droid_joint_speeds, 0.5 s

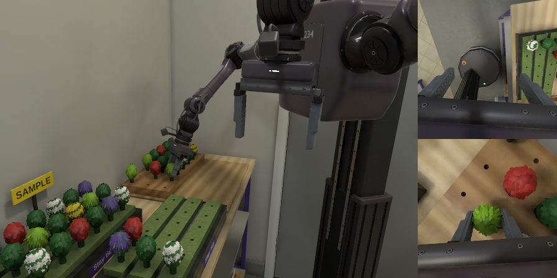R joints 42 85 -87 100 -23 -8 83, 406 -432 84, 37 10 -92, 24 -97 0, 44. L joints 157 62 -135 137 -83 31 -159, 332 258 417, 0 0 -100, 72 -70 0, 110. Torso joints 836. Base. Camera 566 690 546, -26 -93 -28, -96 26 2

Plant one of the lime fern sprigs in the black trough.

[0.05, 0.11, 0.06, 0.13, -0.12, 0.00, 0.04, 0.72, 0.00, 0.00, 0.00, 0.00, 0.00, 0.00, 0.00, 0.00, 0.000, 0.000, 0.000, 0.000]
